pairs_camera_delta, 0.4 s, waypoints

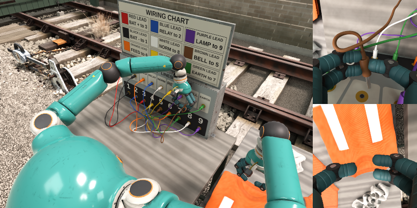R 328 269 751, -1 79 61, -66 -46 59, 21, tips 0 -20 129, 12 18 131, -12 19 130. L 137 23 1042, 19 86 47, -77 -17 62, 6, tips 0 12 129, 12 -12 130, -12 -10 131. Base. Camera 1705, 1 -79 -62

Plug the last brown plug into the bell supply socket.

R: position x=+0 y=+0 z=+0 grip=-1 thumb thumb_x=+0 thumb_y=+0 thumb_z=+1 index index_x=+0 index_y=+1 index_z=+0 middle middle_x=+0 middle_y=+1 middle_z=+0 | L: position x=+6 y=-5 z=+3 rotation rx=+0.5 ry=+5.1 rz=+3.3 grip=-6 thumb thumb_x=+0 thumb_y=-17 thumb_z=-11 index index_x=+0 index_y=+15 index_z=-9 middle middle_x=+0 middle_y=+16 middle_z=-9 | base forward=+0 left=+0 turn_left=+0.0
